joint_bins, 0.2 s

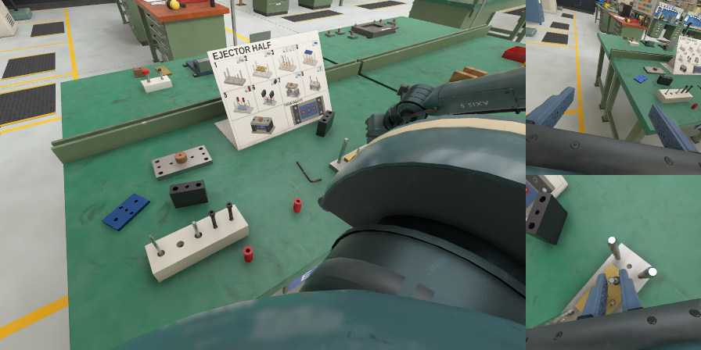R joints 55 119 -91 103 -111 32 55, 245 -692 75, 34 -40 -85, -76 -65 0, 18. L joints -30 31 76 133 -66 83 -35, 278 390 265, 79 -53 -32, -56 -83 0, 110. Torso joints 388. Base. Head -46 45. Camera 86 -58 498, 49 -50 -71, -72 -70 0

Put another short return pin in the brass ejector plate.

127 133 135 130 136 133 121 43 128 128 128 128 128 128 128 255 128 128 128 128 128 128
